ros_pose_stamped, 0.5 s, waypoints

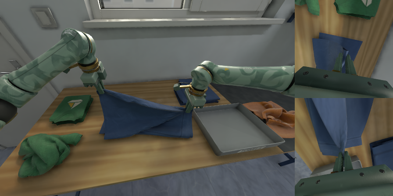R 510 -209 103, 3 2 -100, 100 2 3, 5. L 549 218 201, 16 2 -99, 99 0 16, 11. Base. Head 0 42. Camera 169 0 492, 74 0 -67, 0 -100 0
right_pose: {position: {x: 0.5105, y: -0.2091, z: 0.1026}, orientation: {x: 0.701, y: 0.713, z: 0.016, w: 0.005}}
right_gripper: {position: 0.0052}
left_pose: {position: {x: 0.5488, y: 0.2179, z: 0.2010}, orientation: {x: 0.703, y: 0.707, z: 0.062, w: 0.051}}
left_gripper: {position: 0.0106}
base: {forward: 0.0000, left: 0.0000, turn_left: 0.000}
head: {pan: 0.000, tilt: 0.733}

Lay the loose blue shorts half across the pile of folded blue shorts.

right_pose: {position: {x: 0.5315, y: -0.2029, z: 0.0798}, orientation: {x: 0.700, y: 0.714, z: -0.023, w: -0.021}}
right_gripper: {position: 0.0000}
left_pose: {position: {x: 0.6029, y: 0.2219, z: 0.1578}, orientation: {x: 0.700, y: 0.708, z: 0.061, w: 0.063}}
left_gripper: {position: 0.0061}
base: {forward: -0.0002, left: 0.0004, turn_left: 0.000}
